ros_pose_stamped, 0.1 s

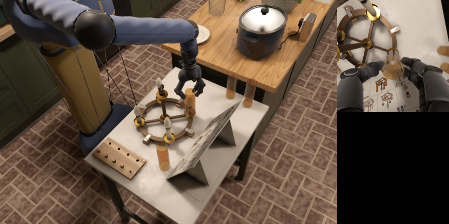R 741 -91 185, 0 -1 -100, 60 80 -1, 43, tips 0 -34 176, 15 31 178, -15 31 178. Base. Camera 1180 -1000 1255, -34 54 -77, 88 46 -7
pose: {position: {x: 0.7410, y: -0.0906, z: 0.1846}, orientation: {x: 0.314, y: 0.949, z: -0.004, w: 0.001}}
gripper: {position: 0.0430}
thumb: {thumb_x: 0.0000, thumb_y: -0.0342, thumb_z: 0.1761}
index: {index_x: 0.0152, index_y: 0.0311, index_z: 0.1776}
middle: {middle_x: -0.0152, middle_y: 0.0314, middle_z: 0.1780}
base: {forward: 0.0000, left: 0.0000, turn_left: 0.000}

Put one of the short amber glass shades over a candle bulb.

pose: {position: {x: 0.7402, y: -0.0909, z: 0.1832}, orientation: {x: 0.314, y: 0.949, z: -0.003, w: 0.001}}
gripper: {position: 0.0283}
thumb: {thumb_x: 0.0000, thumb_y: -0.0237, thumb_z: 0.1735}
index: {index_x: 0.0152, index_y: 0.0241, index_z: 0.1761}
middle: {middle_x: -0.0152, middle_y: 0.0227, middle_z: 0.1755}
base: {forward: 0.0000, left: 0.0001, turn_left: 0.000}
